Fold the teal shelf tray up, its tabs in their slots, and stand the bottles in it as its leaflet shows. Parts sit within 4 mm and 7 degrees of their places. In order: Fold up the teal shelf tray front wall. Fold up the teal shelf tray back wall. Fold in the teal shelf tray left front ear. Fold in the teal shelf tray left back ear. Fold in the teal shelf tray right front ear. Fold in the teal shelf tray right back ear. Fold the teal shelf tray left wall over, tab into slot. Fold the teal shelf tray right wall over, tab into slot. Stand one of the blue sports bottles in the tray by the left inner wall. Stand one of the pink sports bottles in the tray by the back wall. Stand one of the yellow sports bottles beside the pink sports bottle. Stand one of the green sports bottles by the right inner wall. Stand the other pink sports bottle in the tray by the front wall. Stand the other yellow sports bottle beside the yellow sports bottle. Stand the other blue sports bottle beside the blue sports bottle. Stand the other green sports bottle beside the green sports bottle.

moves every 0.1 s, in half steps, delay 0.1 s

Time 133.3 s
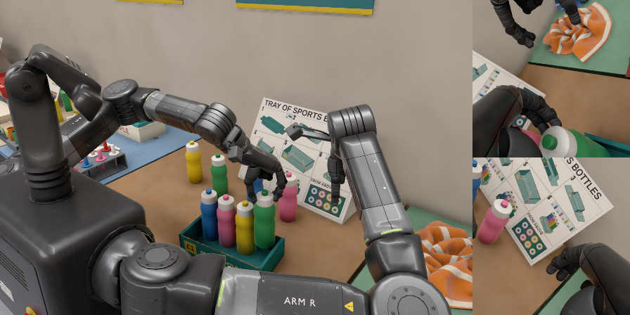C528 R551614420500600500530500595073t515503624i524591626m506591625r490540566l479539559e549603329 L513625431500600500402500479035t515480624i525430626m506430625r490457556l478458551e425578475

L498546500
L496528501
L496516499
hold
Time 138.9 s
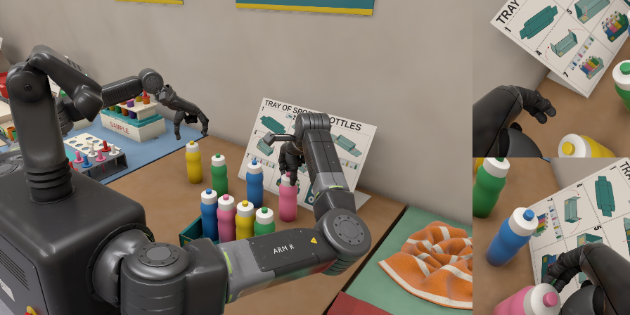C528 R532637473500600500480500598037t515519625i524572626m506571625r490540566l479539560e541613376 L457627531500600500406500465073t515497625i524409626m507410626r490460566l478461560e365592490

Rt502522494i498490497m500490496r500500498l500500498
Rt504536488i498483495m500484494r500500497
Rt504537487i498482495m500484494r500500497l501500497
Rt504537486i497480494m500482493r500500497
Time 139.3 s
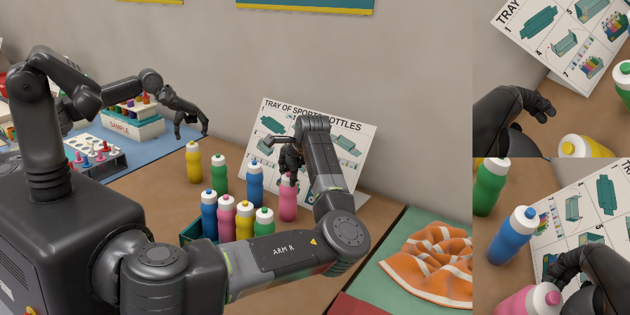C528 R533638473500600500480500598034t515521624i525571625m506570625r490540564l479539558e541614376 L457627531500600500406500465073t515497625i524409626m507410626r490460566l478461560e365592490

Rt504535488m500483494r500500497l501501497
Rt504533489i497482495m499484494r500500497
R499496496t503529491i498484496m499486495r500500497l500500498e502492500
R495464495t503526492i498485496m500487496r500501497l500500498e502476502
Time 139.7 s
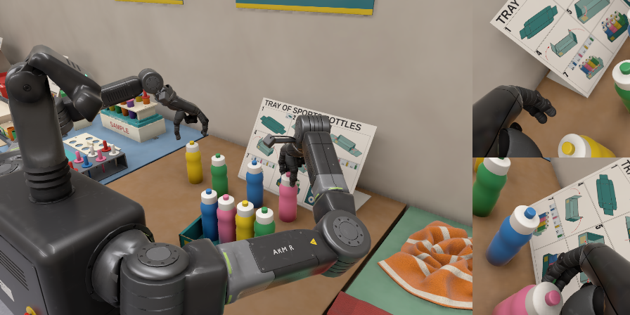C528 R532638473500600500480500598034t515521624i524571625m506570625r490540560l479540554e541614376 L457627531500600500406500465073t515497625i524409626m507410626r490460566l478461560e365592490

R490424492t502524494i498486497m500488497l500500498
R476398482t502522494i498487497m500489497l500501498
R464398472t502521495r499501498
R457400466500498500500t502520495i498489497m500490497l500501499
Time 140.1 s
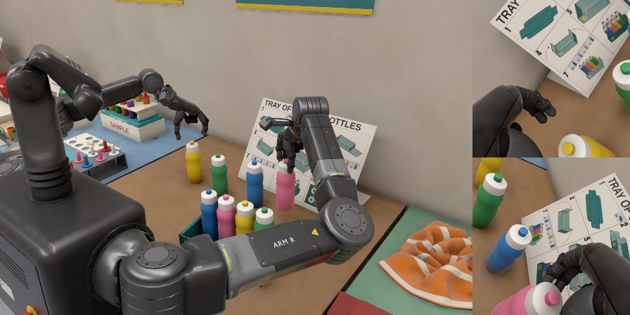C528 R529624471500600500480500598034t515521624i524571625m505570625r490541558l479540552e541608376 L457627531500600500406500465073t515497625i524409626m507410626r490460566l478461560e365591490

R454406462r500501499l500501499
R453408456t502521495r500502499
R450412451500500500500t502523494i498487497m500489496e503454493
R450426441t502525493i498486497m500488496e508460478
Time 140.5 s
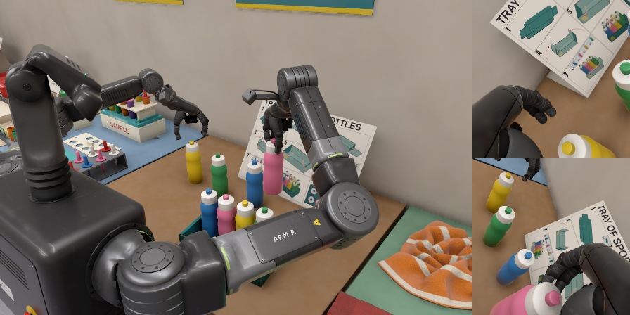C528 R520604463500600500480500598035t515521624i524571625m505570625r490543556l478541551e542599376 L457627531500600500406500465073t515497625i524409626m507410626r490460566l478461560e365592490

R449440428t502526493
R450456414500498500500
R452472403
R456488399t502525494
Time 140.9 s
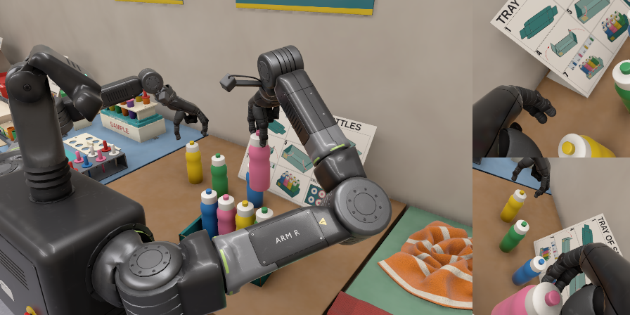C528 R509593447501600501479499598034t515521624i524571626m505569625r490543556l478541551e544592370 L457627531501600500406500465073t515497625i524409626m507410626r490460566l478461560e365592490

R456498399
R449512408t502524494i498487497m501489496
R442528424t502523494
R437552459i498488497m500490496
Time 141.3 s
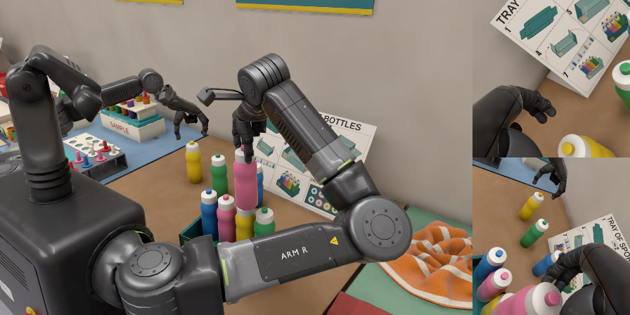C528 R500594428501600501479499598035t515520624i524571626m506569625r490543556l478541551e548593359 L457627531500600500406500465073t515497625i524409626m507410626r490460566l478461560e365592490

R435570499t501522494
R436580525
R439580534
R447572533500498500500t502525494i498487497m500489497 L500498498
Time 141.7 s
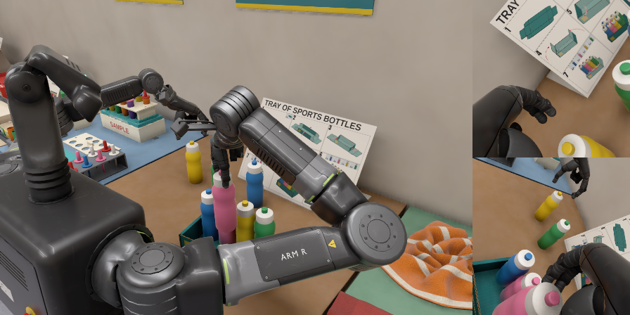C528 R487609428500600500479500598035t515520624i524571626m505569625r490543556l478541551e547598361 L457627531500600500406500465073t515497625i524409626m507410626r490460566l478461560e365592490

R458558525t502526493i498486497
R476532511m500489496
Rt502525493
Rt502524494i498487497
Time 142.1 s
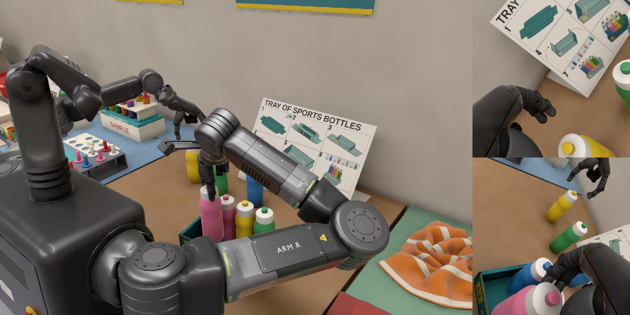C528 R479620432500600500478500598034t515521624i524571626m505569625r490543556l478541551e545604369 L457627531500600500406500465073t515497625i524409626m507410626r490460566l478461560e365592490

Rt502523494
R502498500m501490497 L500500498t500498500i500501500m499503500
R503504506i499488497 L502508498t500493500i500507500m499508500
R506512509t501522495 L502518498t500489500i500510500m500512500
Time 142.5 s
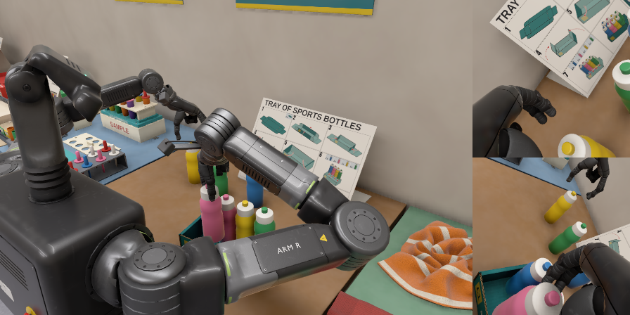C528 R479620433500600500478500598035t515520624i524571626m506569625r490543556l478541551e545604369 L457628531501600500406500465071t515496625i524410626m506412626r490460566l478461560e365592490

R504524507 L501530496t500489500i500510500m500512500
R502538502e502518489 L499538496t500490500i500511500m500513500
R499554496 L499538496t500491500i500512500m500506500
R499560496t502521495i498489497m500491497 L500528498t500491500i500506500m500506500
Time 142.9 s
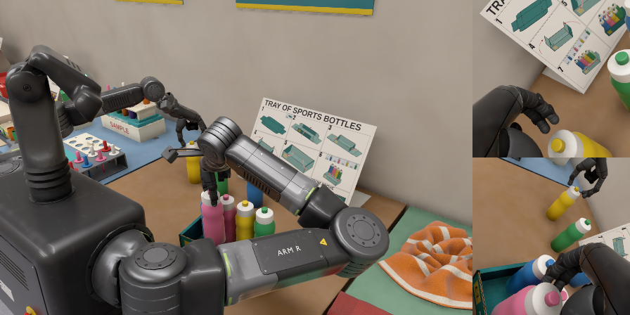C528 R480626434500600500478500598035t515520624i525570626m506569625r490543556l478541551e545607368 L457635531500600500406500465042t515483625i524424626m506428626r490460566l478461560e365594490

R500552498 L502516498t500501500i500506500
R502540498 L500512498t501488497i499508498m500508497r500500499l500499499
R502522498t503522494 Lt503472492i498515496m500513495r500500497l501500497
R500512498t503523494m500490496 Lt504463488i498517495m499515494l501500497
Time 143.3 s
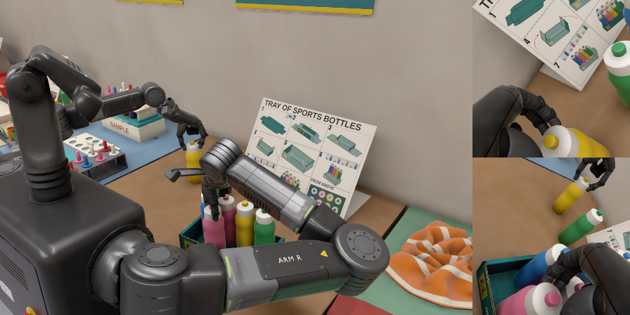C528 R480636434500600500478500598035t515520624i525570626m506570625r490543556l478541551e545614365 L457638531501600500406501465035t515481624i524430626m506431625r490460565l478461559e364596490

Lt504466488r500500497l501499497
Rt502524494i498487497m499489496 Lt504465488i498519494m499516494r500500497l501499497
Rt502526493 Lt504468490i497518495m500515495r500500497
Ri498486497m500488496 Lt503471491i497517495m500514495r500500497l500500498
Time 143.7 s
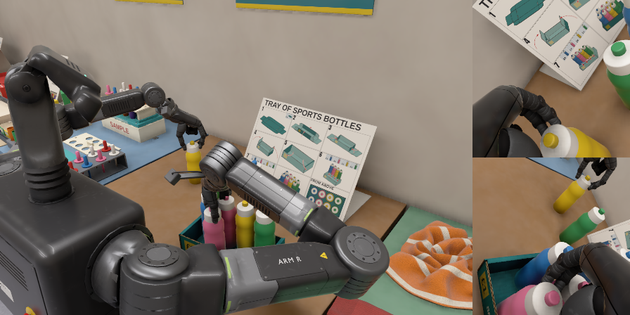C528 R480637434500600500478500598034t515520624i525571626m506569625r490543556l478541551e545615365 L457638531501600500406501465033t515479624i525430625m505432625r490460561l479460555e364596490

Lt503474493i498515496m500512496r500500497l500500498
Rt502520495i498490497m500491497 L500496498t503478495i499513497m500510497l500500498
Rt500507499i499497499m499497499 L500464498t503480495i499512497m500509497r500499498l500499498e504476499
Rt500499500i500501500m499500500 L502424498500502502500t502481496i498511498e506464497
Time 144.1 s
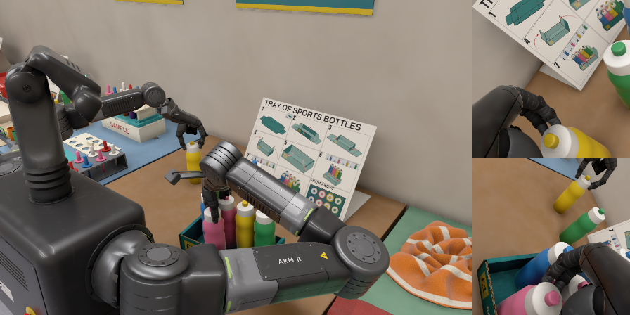C528 R480637434500600500478500598035t515520624i525571625m506569625r490543556l478541551e545615365 L457638531500600500406500465034t515480624i524430625m506432625r490460558l479460553e364596490

R501496496t500499500i500501500m500501500 L501392496t502482496i498510498m500508498e516456499
Rt500499500i500502500m500502500 L501386494500502500500t502480495i498511497r499499499l500499499
R499494496t500499500i500503500m500503500 L501380496500502500500t502479495i499512497m500509497
R500490498500502500500t500495500i500506500m500507500r500499501l500499501 L502386489500504500500t502478495r500499499
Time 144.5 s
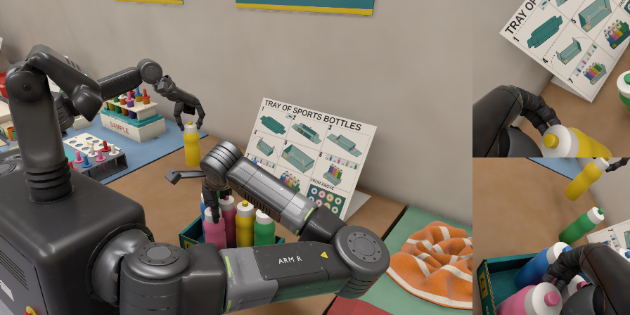C528 R480637434500600500478500598040t515518624i525573626m505572625r490543556l478541551e545614364 L457617531500600500406500466035t515480624i524429626m506432626r490459557l478459551e366588490

R502456498500508500500t500490500i500510500m501511500r500499502l501497503 L505390473t502476494i498513497m500511496r500498499
R509426496500514500500t500487500i499514500m501515500r500498506l501498505 L510406449500502500500e515452491
R537422489500518500500t500490500i499512500m501512500r500499504 L517430421500504500500
R568438483500520500500t500494500 L521458402
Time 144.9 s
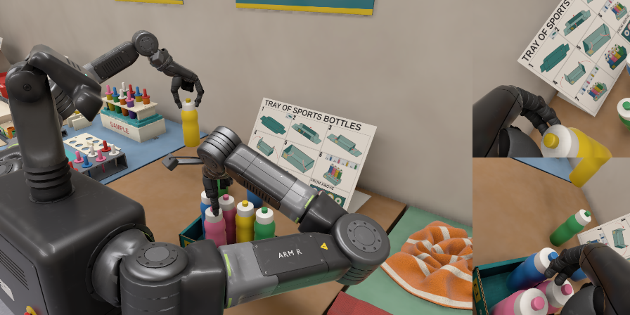C528 R481629434500600500483500599060t515509625i524584626m506583625r490541559l479539554e545609367 L458598526500600500405500468034t515480624i524429626m506432625r490457556l478458551e370579488

R593460476500522500500m500503500r500500502l500500502 L525482391500502502500
R605476475500520500500 L529490386500502502500
R609484474500520500500r500500502l500500502 L527496387e505482495
R607486475500520500500r500500502l500500502 L525498389500502500500e509480494
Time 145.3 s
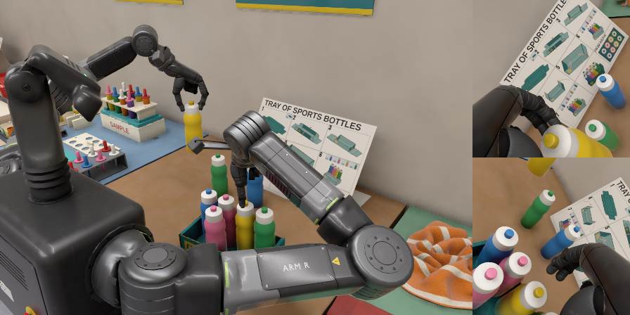C528 R498620431500600500498500600073t515503625i524591626m506590625r490541562l479539557e549605354 L464593505500600500405500470034t515480624i524429626m506432625r490457556l478458551e370575487

R607486475500520500500r500500502 L525498387500504498500e515476493
R605486475500518500500r500500502 L525498387
R605484475500518500500l501500501 L523498389498502500500
R603486476500520500500r500499501 L523498389498502500500
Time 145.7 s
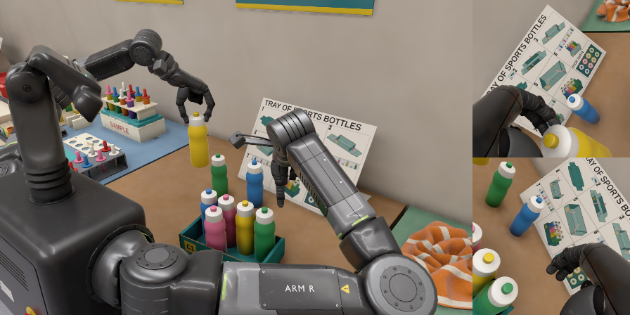C528 R521617426500600500512500599073t515503625i524591626m506591625r490541565l478539559e550605339 L470593482500600501404500471034t515480624i524429626m506432625r490457556l478458551e373571486

R606486477500520498500 L523498389498504500500
R602486478500518498500 L523498389
R584486481500516498500e497490474 L523498389500502500500e553460477
R560490486500512498500 L523496389500502500500e556456473
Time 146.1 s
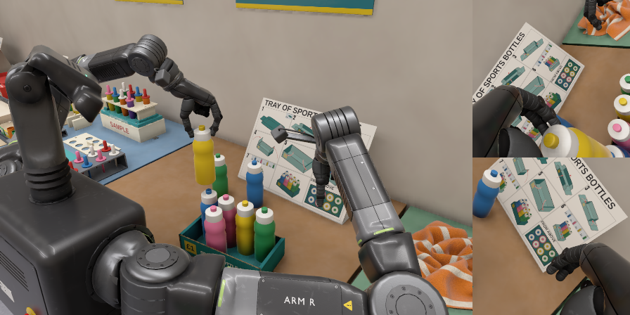C528 R546615421499600500527500596073t515503625i524591626m506591625r490540566l479539560e549604330 L476593456500600500404500473034t515480624i524429626m506432625r490457556l478458551e382565484

R531492492 L521498390500504500500e561460470
R509496496 L521498390e566462465
L521500392e567462458
L524504393500502500500e570464454
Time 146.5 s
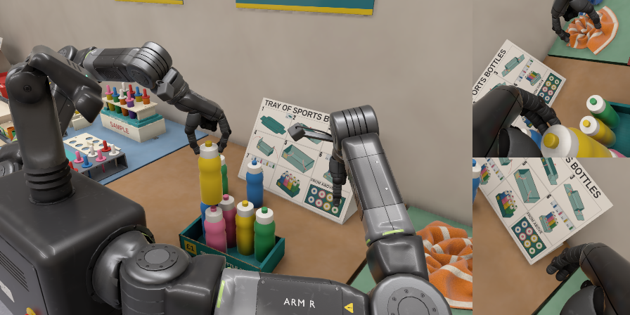C528 R552614420500600500531500595073t515503625i524591626m506591625r490540566l479539560e549603328 L482593433499600501403500475034t515480624i524429626m506432625r490457556l478458551e395556478

L528530415500504500500e566482463
R496496501 L533558440e561504478
L530584486498504498500e543530502
L526594519e525546522
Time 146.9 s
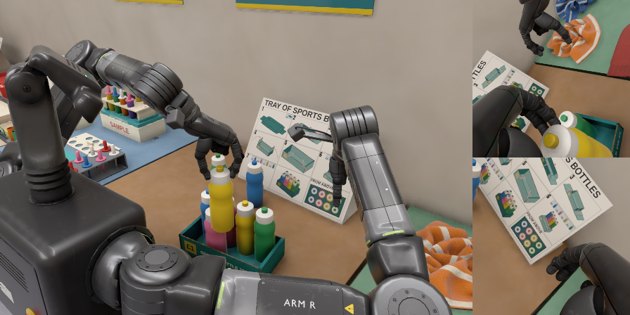C528 R552614420500600500531500595073t515503625i524591626m506591625r490540566l479539560e549603328 L489601417499600501403499477034t515480624i524429626m506432625r490457556l478458551e409552470

L519588535e517548523
L514576532500502500500e514540518
L507542517e508524511
L501512504
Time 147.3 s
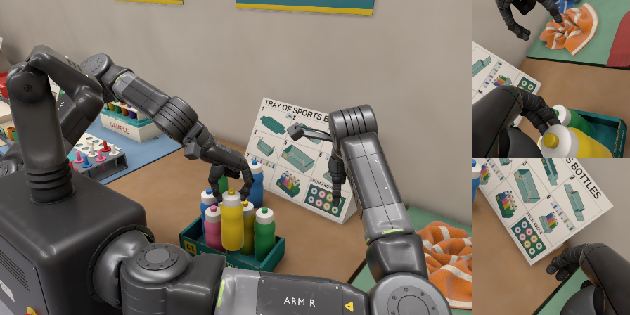C528 R552614420500600500531500595073t515503625i524591626m506591625r490540566l479539560e549603328 L493618423499600500402499478034t515480624i524429626m506432625r490457556l478458551e413561474

hold
hold
hold
hold
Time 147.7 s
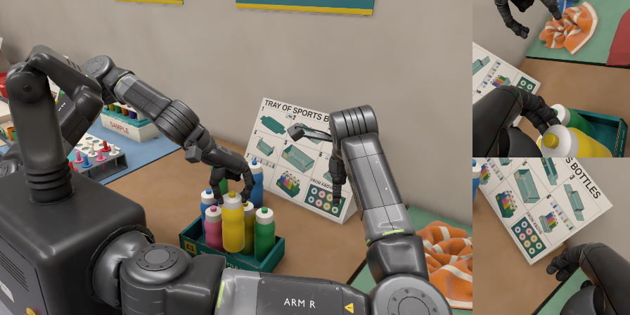C528 R552614420500600500531500595073t515503625i524591626m506591625r490540566l479539560e549603328 L493619423499600500402499479034t515480624i524429626m506432625r490457556l478458551e413562474

R496498501 L496498503
R494496503 L494498503
hold
hold
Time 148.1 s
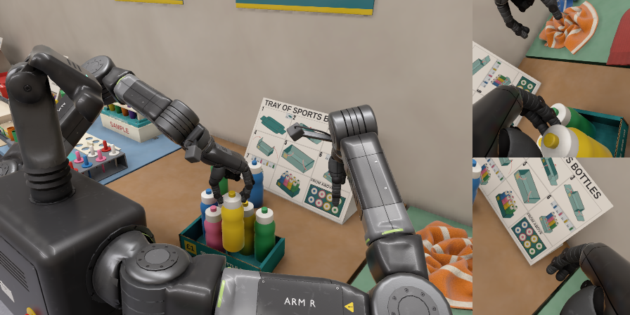C528 R552614420500600500531500595073t515503625i524591626m506591625r490540566l479539560e549603329 L493620424499600500402499479034t515480624i524429626m506432625r490457556l478458551e413562475

hold
L498502511
R496498499 L498510521
L498526519
L497538507
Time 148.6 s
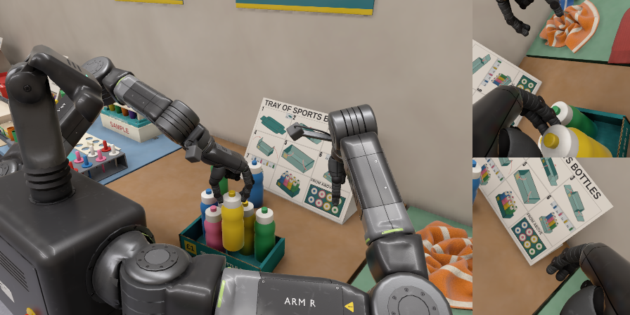C528 R552614420500600500531500595073t515503625i524591626m506591625r490540566l479539560e549603329 L493621426499600500402499478034t515480624i524429626m506432625r490457556l478458551e412564476

L498554498
L498560498t501477494
L496554499
L496538501e509516502
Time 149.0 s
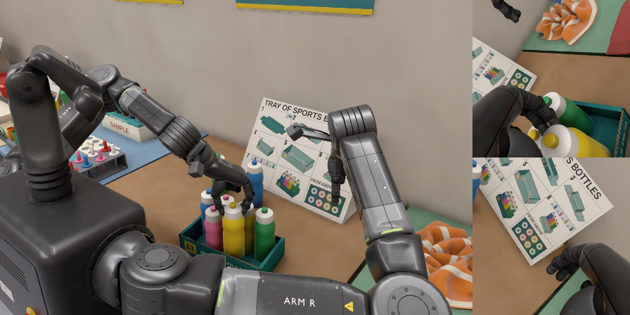C528 R552614420500600500531500595073t515503625i524591626m506591625r490540566l479539560e549603329 L493631427499600500402499479034t515480624i524429626m506432625r490457556l478458551e414569478

L498522500
L498510498
hold
L496500501
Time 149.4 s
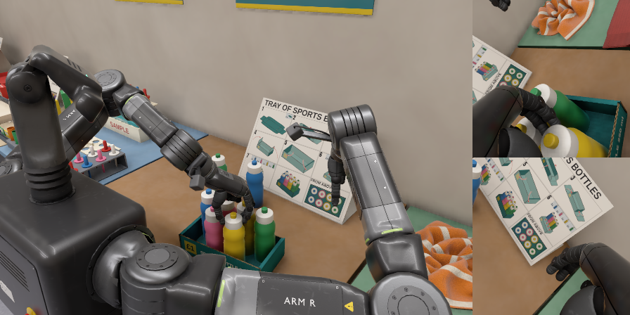C528 R552614420500600500531500595073t515503625i524591626m506591625r490540566l479539560e549603329 L493637427499600500402500479034t515480624i524430626m506432625r490457556l478458551e415572478

L496500501
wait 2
Lt501486497i499508498m500506498
L498498498t500498500i500501500m500501500
L498496500t500501500i500499500m500499500
L498496500t500501500i500498500m500498500
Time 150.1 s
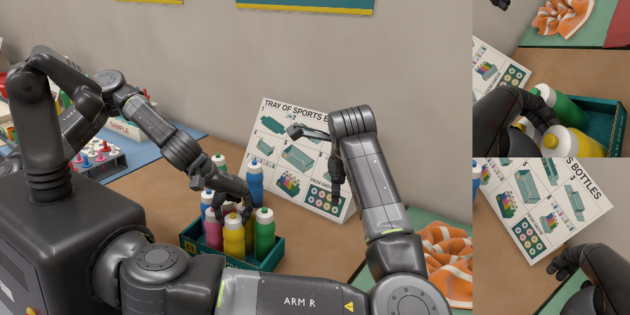C528 R552614420500600500531500595073t515503625i524591626m506591625r490540566l479539560e549603329 L493637427499600500402500479035t514481624i524430626m506432625r490457556l478458551e415572478

L498496500t500501500i500498500m500498500
L498488498t500502500i500497500m500497500
L498454502t500506500i500493500m500491500r500502502l500501502
L500422512t501510500i500488500m500486500r500501504l500501503
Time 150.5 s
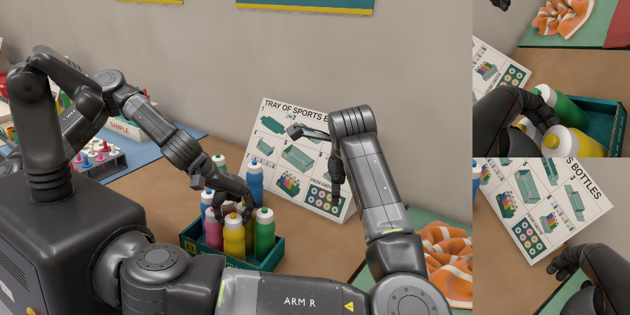C528 R552614420500600500531500595073t515503625i524591626m506591625r490540566l479539560e549603329 L493637427499600500402499479041t514483624i524427626m506429626r490457556l478458551e415572478

L509426545500502500500t501514500i500485500m500483500r500503504l501503504
L515456578t500509500r500501505l501501505e461500518
L522484604t500504500r500500504e462516524
L526498613500502498500r500500504l500500503e468524523
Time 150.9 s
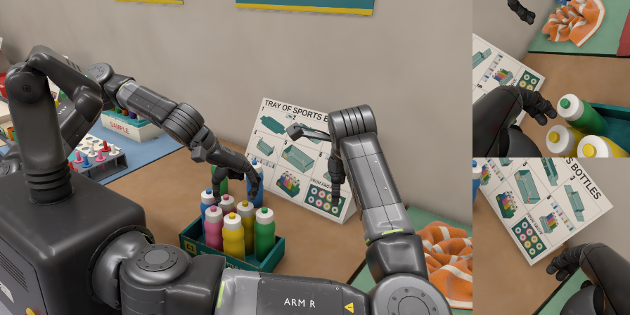C528 R552614420500600500531500595073t515503625i524591626m506591625r490540566l479539560e549603329 L495624435499600500402499479071t515497624i524411626m506411626r490460561l479461555e409568479

L526506613r500500502
R498498498 L526508611r500500502l500500502
L528504613r500500502
L526506613500502500500
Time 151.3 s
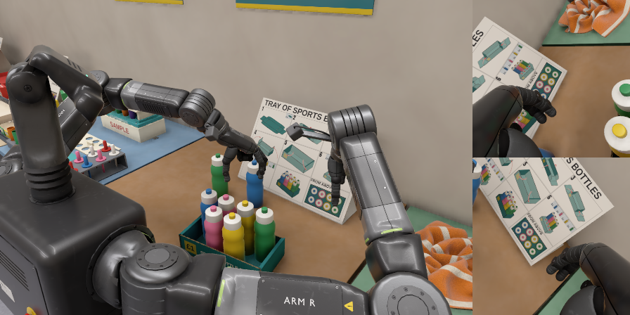C528 R552614420500600500531500595073t515503625i524591626m506591625r490540566l479539560e549603329 L500625456500600500402500480073t515497624i524410626m506409626r490459564l479461558e403574484

L526506611e507526505
L526506609502502498500
L522504589
L514506569
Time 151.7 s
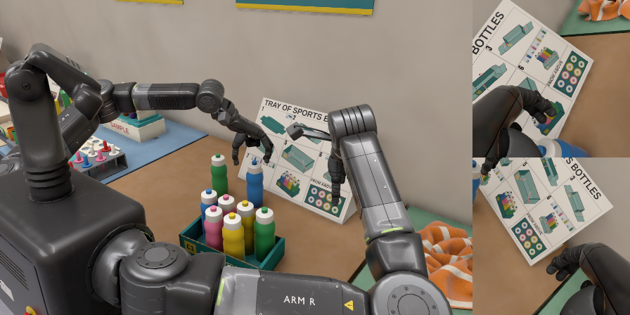C528 R552613420500600500531500595073t515503625i524591626m506591625r490540566l479539560e549602328 L507626483500600500402500482073t515497624i524409626m506409626r490460566l478461560e404580485

L508500539
L501498514
hold
hold
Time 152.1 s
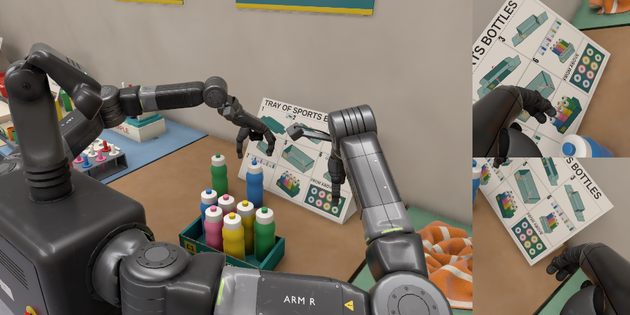C528 R552614420500600500531500595073t515503625i524591626m506591625r490540566l479539560e549602328 L509627492500600500402500482073t515497624i524409626m506409626r490460566l478461560e407584485

hold
L498508498t500498500i500501500m500503500
L498520498t500492500i500507500m500508500
L498534498t500488500i500510500m500512500
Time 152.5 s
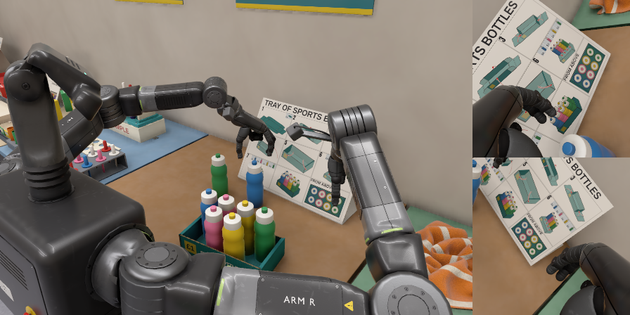C528 R552614420500600500531500595073t515503625i524591626m506591625r490540566l479539560e549602328 L509627492500600500402500482073t515497624i524410626m506409626r490460566l478461560e407584485

L498538498t500489500i500510500m500512500
L498538498t500490500i500511500m500512500
L496528499t500491500i500512500m500511500e498508502
L496518499t500491500i500506500m500506500
